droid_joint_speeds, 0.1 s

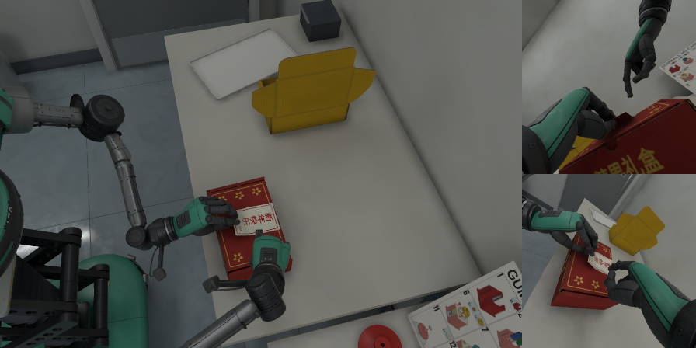R joints 90 38 -85 65 124 -58 -61, 626 -122 901, 4 16 -99, 25 95 17, 0, tips 32 78 95, 28 110 121, 5 40 64, -9 38 59, -22 37 55. L joints 63 22 -96 97 133 89 -77, 574 -4 884, 89 7 -45, -45 -4 -89, 0, tips 15 -40 124, 21 -51 126, 5 -52 125, -12 -49 121, -27 -49 109. Torso joints 219. Base. Camera 556 -490 1842, 9 53 -84, 98 -18 0

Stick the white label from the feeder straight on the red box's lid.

[0.00, 0.00, 0.00, 0.00, 0.00, 0.00, 0.00, 1.00, 0.000, 0.000, 0.000, 0.000, 0.000, 0.000, 0.000, 0.000, 0.000, 0.000, 0.000, 0.000, 0.000, 0.000, 0.000, 0.10, 0.06, 0.14, 0.12, 0.12, -0.08, -0.15, 1.00, 0.000, 0.000, 0.000, 0.000, 0.000, 0.000, 0.000, 0.000, 0.000, 0.000, 0.000, 0.000, 0.000, 0.000, 0.000, 0.000, 0.000, 0.000, 0.00]
